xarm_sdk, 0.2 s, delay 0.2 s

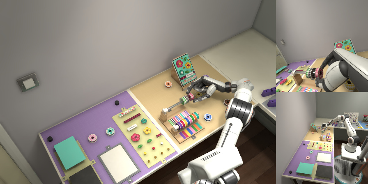R 573 -258 902, 0 87 -49, 97 12 21, 25, tips 21 34 176, 22 97 178, 9 64 89, -15 61 80, -31 59 72. Base. Camera -205 461 2147, 58 -27 -77, -43 -90 0
arm.set_servo_cartesian([573.4, -258.0, 901.8, 157.1, -57.7, 116.9])
arm.set_gripper_position(154)
arm.move_thumb(21.5, 34.5, 176.3)
arm.move_index(21.8, 96.7, 177.9)
arm.move_middle(8.9, 64.4, 89.0)
arm.move_ring(-14.6, 60.7, 79.5)
arm.move_little(-31.1, 59.3, 72.3)
base.move(0.0, 0.0, 0.0)

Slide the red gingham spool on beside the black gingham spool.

arm.set_servo_cartesian([571.2, -246.1, 902.6, 157.1, -57.8, 117.4])
arm.set_gripper_position(58)
arm.move_thumb(22.4, 43.7, 175.1)
arm.move_index(22.6, 88.3, 176.4)
arm.move_middle(9.0, 63.7, 89.8)
arm.move_ring(-15.0, 61.3, 79.2)
arm.move_little(-30.4, 59.2, 72.2)
base.move(0.0, -0.1, 0.0)
